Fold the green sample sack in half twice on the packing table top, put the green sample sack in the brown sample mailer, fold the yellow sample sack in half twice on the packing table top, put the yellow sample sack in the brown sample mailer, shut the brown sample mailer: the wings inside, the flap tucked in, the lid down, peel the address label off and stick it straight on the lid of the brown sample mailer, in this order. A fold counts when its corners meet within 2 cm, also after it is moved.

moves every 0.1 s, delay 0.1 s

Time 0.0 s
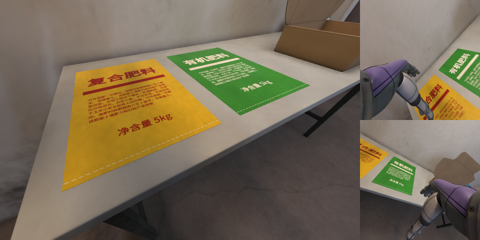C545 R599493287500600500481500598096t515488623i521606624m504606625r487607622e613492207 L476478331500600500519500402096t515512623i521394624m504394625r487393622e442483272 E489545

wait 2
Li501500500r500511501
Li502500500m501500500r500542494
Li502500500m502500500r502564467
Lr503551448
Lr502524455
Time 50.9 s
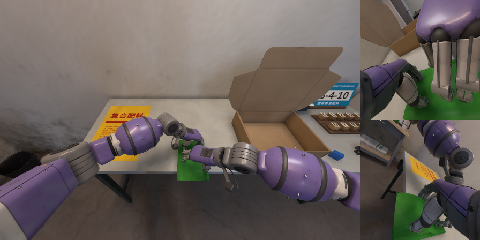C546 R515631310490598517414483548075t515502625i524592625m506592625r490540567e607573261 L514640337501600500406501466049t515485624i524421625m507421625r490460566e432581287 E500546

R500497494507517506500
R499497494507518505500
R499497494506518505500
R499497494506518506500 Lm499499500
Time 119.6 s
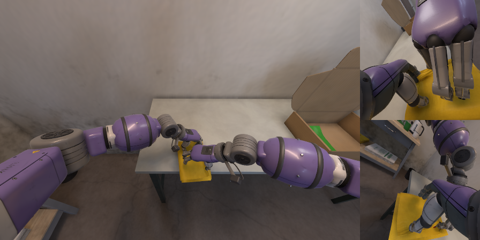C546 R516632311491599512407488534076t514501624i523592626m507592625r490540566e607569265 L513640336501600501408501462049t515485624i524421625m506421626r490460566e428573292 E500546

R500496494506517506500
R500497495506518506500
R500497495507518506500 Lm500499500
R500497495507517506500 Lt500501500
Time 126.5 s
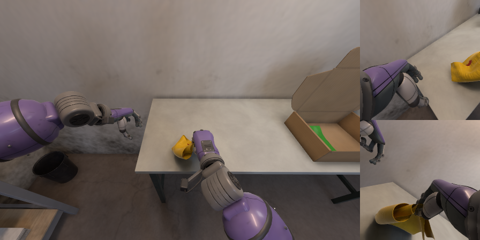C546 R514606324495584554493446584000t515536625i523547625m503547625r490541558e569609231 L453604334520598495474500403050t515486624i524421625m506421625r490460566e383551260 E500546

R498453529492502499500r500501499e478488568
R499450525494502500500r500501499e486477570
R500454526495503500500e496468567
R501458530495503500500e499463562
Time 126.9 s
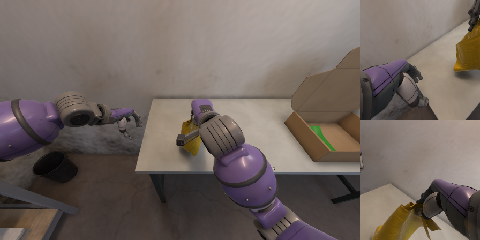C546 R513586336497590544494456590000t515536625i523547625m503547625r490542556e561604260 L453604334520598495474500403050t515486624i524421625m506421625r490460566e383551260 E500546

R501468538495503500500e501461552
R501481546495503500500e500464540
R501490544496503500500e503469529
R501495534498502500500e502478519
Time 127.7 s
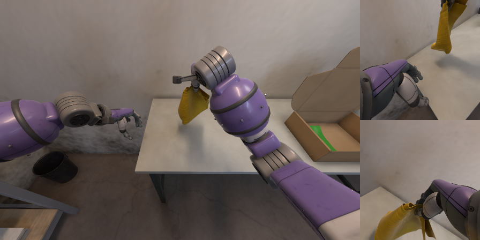C546 R514571361500594534499466594000t515536625i523547625m503547625r490543556e561583288 L453604333520598495474500403050t515486624i524421625m506421625r490460566e383551260 E500546

hold
hold
hold
hold
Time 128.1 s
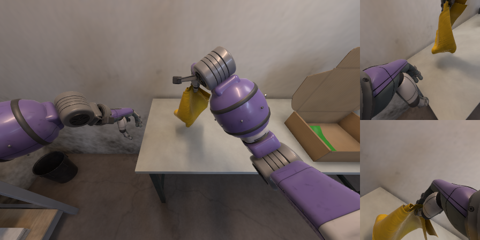C546 R514571361500594535499465594000t515536625i523547625m503547625r490543556e561583288 L453604334520598495474500403050t515486624i524421625m506421625r490460566e383551260 E500546

hold
hold
hold
hold
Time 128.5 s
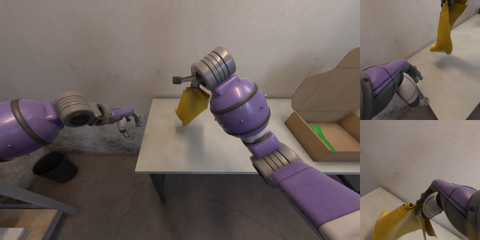C546 R514571361500594535499465594000t515536625i523547625m503547625r490543556e561583288 L453604334520598495474500403050t515486624i524421625m506421625r490460566e383551260 E500546

hold
hold
hold
R500500500499500500500
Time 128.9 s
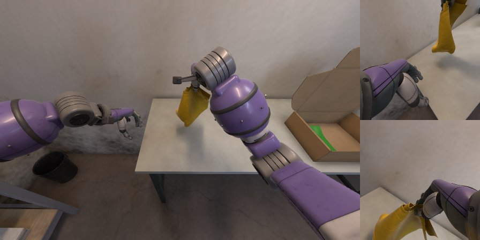C546 R514571361500594535499465594000t515536625i523547625m503547625r490543556e561583288 L453604334520598495474500403050t515486624i524421625m506421625r490460566e383551260 E500546

hold
hold
hold
hold
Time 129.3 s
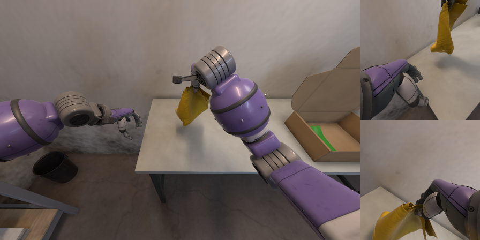C546 R514571361500594534499466594000t515536625i523547625m503547625r490543556e561583288 L453604334520598495474500403050t515486624i524421625m506421625r490460566e383551260 E500546

hold
hold
hold
hold
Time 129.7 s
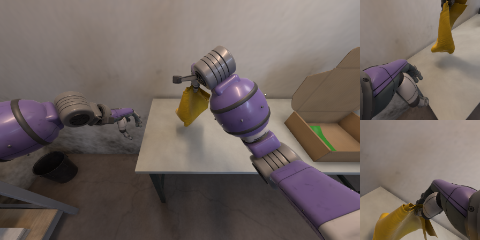C546 R514571361500594534499466594000t515536625i523547625m503547625r490543556e561583288 L453604334520598495474500403050t515486624i524421625m506421625r490460566e383551260 E500546

hold
R502502501500503500500
R504505502500507500500
R507509503500512500500
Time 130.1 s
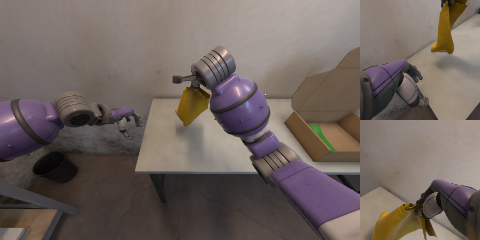C546 R514571361500594534501466594000t515536625i523547625m503547625r490543556e561583288 L453604334520598495474500403050t515486624i524421625m506421625r490460566e383551260 E500546

R510512504500516500500e499500500
R511514504500518500500e502496502
R512514505500518500500e499497502
R511514505500518500500e493500501
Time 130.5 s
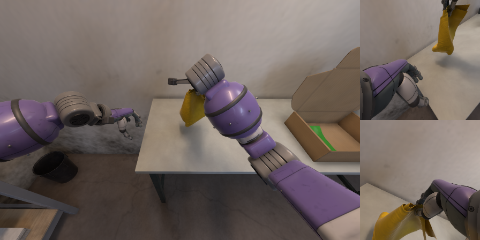C546 R518576363507594533521466592000t515536625i523547625m503547625r490543556e560583288 L453604334520598495474500403050t515486624i524421625m506421625r490460566e383551260 E500546

R511514504500518500500
R512514504500519499500
R511515505500518499500
R510515505500517500500
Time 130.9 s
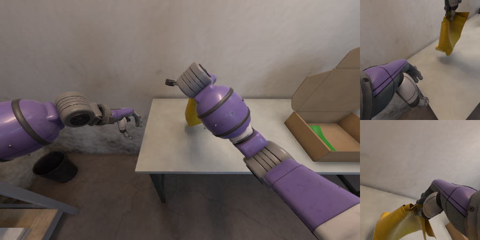C546 R524583365516594530545466583000t515536625i523547625m503547625r490543556e556583289 L453604334520598495474500403050t515486624i524421625m506421625r490460566e383551260 E500546

R510517504500517500500
R509522503500515500500
R506527501500512500500m502493496
R504530496501507499500
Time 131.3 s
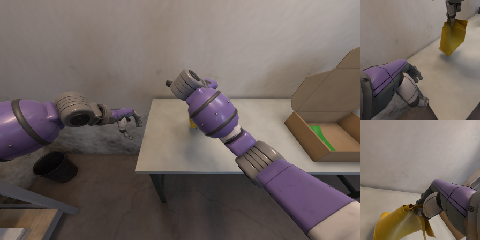C546 R528590366523594525563466570000t515536625i523547625m503547625r490543556e551584288 L453604334520598495474500403050t515486624i524421625m506421625r490460566e383551260 E500546

R502529491
R502528484502496499500m499492495e515518483
R501525480503491498500i497492497
R501526476503487497500
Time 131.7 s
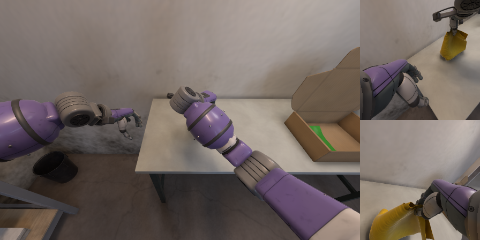C546 R529602363525593526566464566000t516536625i523547625m507548626r490543556e553589283 L453604334520598495474500403050t515486624i524421625m506421625r490460566e383551260 E500546

R500523476503486498500e524520469
R500525475503484498500
R501524475503484498500
R501524474503484498500
